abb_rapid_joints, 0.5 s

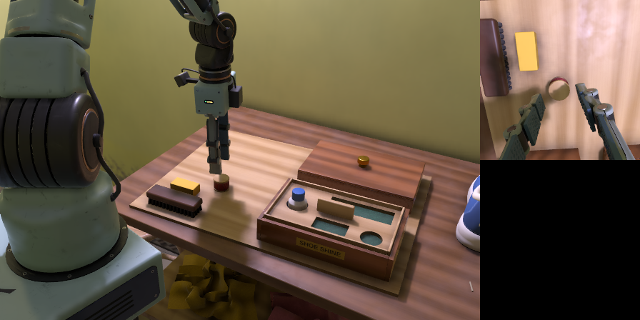R joints -44 34 -28 115 25 35 60, 446 156 87, 3 0 -100, 87 49 2, 49. Torso joints 329. Base. Camera -156 -484 592, 62 60 -50, 69 -72 0
MoveAbsJ [-43.9,33.6,-27.8,115.2,24.9,35.4,60.4], vmax, fine, tool0;
g_MoveTo 49.5;
Set_torso [329.2];
Set_base [0.0,0.0,0.0];

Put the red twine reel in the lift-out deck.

MoveAbsJ [-42.5,36.2,-25.9,115.5,26.6,32.2,59.1], vmax, fine, tool0;
